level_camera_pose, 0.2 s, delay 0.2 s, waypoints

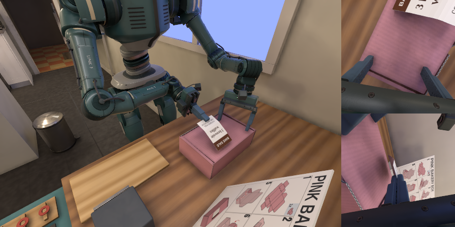R 112 362 441, 58 25 -78, 17 -97 -19, 0. L 235 416 482, -14 96 -23, -79 3 61, 100. Base. Camera 514, -2 60 80, 100 3 0
R528591360558525422517403481000 L559604370486596477421503561100 B500500500

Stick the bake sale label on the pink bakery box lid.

R537591365558526423518403481000 L558607371485596477420502560100
